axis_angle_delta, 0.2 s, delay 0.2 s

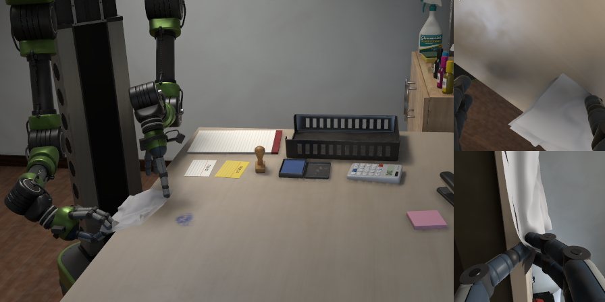R 645 -270 7, 70 71 0, -4 3 100, 0, tips 0 -7 146, 12 3 147, -12 3 147. L 552 -77 44, -5 1 -100, 98 -19 -6, 126, tips 0 75 146, 12 -74 146, -12 -74 147. Camera 1964 -700 714, -80 48 -36, 53 84 -6

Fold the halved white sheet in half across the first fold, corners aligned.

right position: 0.0 0.0 0.0; thumb: 0.0 1.7 -0.9; index: 0.0 -1.5 -0.7; middle: 0.0 -1.3 -0.7
left position: 3.3 -3.2 -1.5; rotation: -0.27 0.49 0.83 1.0; thumb: 0.0 0.0 0.0; index: 0.0 0.1 0.0; middle: 0.0 0.1 0.0
